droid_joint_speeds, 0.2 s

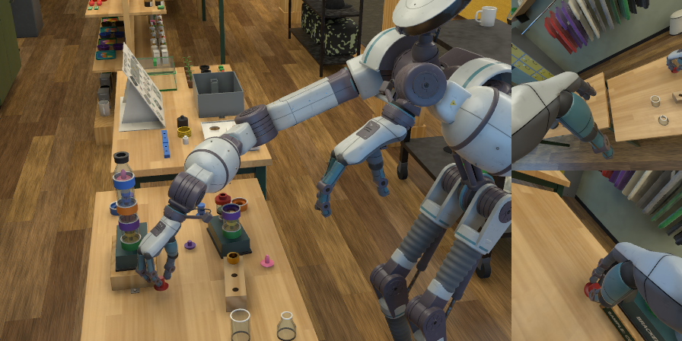R joints 90 22 -70 70 42 -59 38, 935 -40 70, 0 0 -100, 98 19 0, 14, tips 21 37 153, 34 70 155, 9 72 154. L joints 102 75 -44 110 77 -89 30, 662 458 502, 1 0 -100, -100 0 -1, 119, tips 22 14 152, 30 -130 154, 6 -130 154. Torso joints 449. Base. Camera 1311 1374 1123, -38 -81 -45, -90 43 -1

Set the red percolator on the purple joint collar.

[0.10, 0.13, 0.10, 0.40, 0.03, -0.34, 0.09, 1.00, 0.000, 0.000, 0.000, 0.000, 0.000, 0.000, 0.000, 0.000, 0.000, 0.00, 0.00, 0.00, 0.00, 0.00, 0.00, 0.00, 0.00, 0.000, 0.000, 0.000, 0.000, 0.000, 0.000, 0.000, 0.000, 0.000, 0.000, 0.000, 0.000, 0.00]
